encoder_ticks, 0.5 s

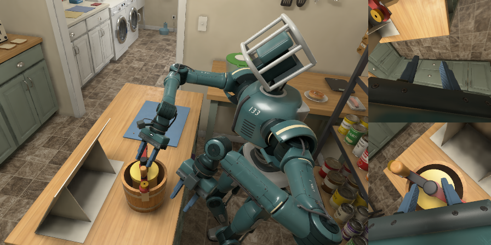R joints 97 14 -93 90 -107 60 43, 539 82 1078, 45 39 -80, 64 -77 -1, 48. L joints 97 73 -76 124 -103 93 -89, 442 324 1138, 47 12 -87, -61 76 -23, 44. Torso joints 440. Base. Camera 553 764 1772, -18 -78 -60, -98 18 6
3151,2207,988,3074,835,2726,2541,48,3149,2877,1187,3464,876,3112,1036,44,440,0,0,2048

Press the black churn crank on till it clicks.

3209,2224,1037,3092,900,2787,2525,48,3149,2877,1187,3464,876,3112,1037,44,440,0,0,2048
